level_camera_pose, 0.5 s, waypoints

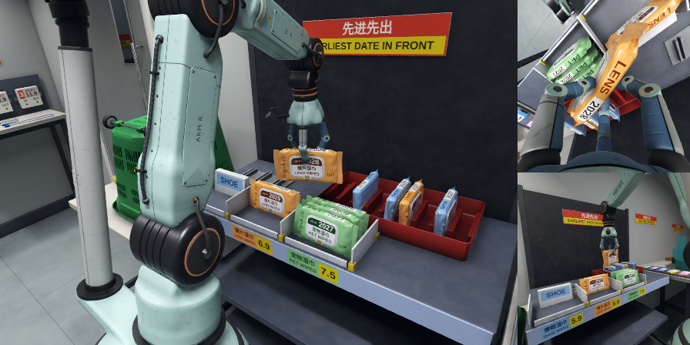R 100 348 822, 2 100 0, 30 -1 95, 27, tips 0 -22 147, 18 11 146, -18 11 146. Base. Camera 556, -3 43 90, 100 8 0
R525587455502600500530499595027t500500500i500500500m500500500 B500500500

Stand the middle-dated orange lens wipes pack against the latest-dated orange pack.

R498595464500600500562500579025t500503499i500499500m500499500
